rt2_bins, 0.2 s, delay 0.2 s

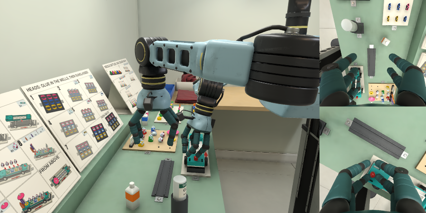R 359 100 86, 24 15 -96, 51 -86 -1, 9, tips 19 -12 131, 19 13 131, -19 13 131, -19 -13 131. L 453 259 202, 0 0 -100, 100 2 0, 69, tips 19 43 131, 19 -43 131, -19 -43 131, -19 43 131. Base. Camera 345 814 450, 16 -95 -28, -99 -16 -1

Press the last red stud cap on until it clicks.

0 128 128 128 128 128 128 255 128 130 128 128 126 128 128 126 128 128 131 128 128 128 128 128 128 128 96 128 128 128 128 128 128 128 128 128 128 128 128 128 128 128
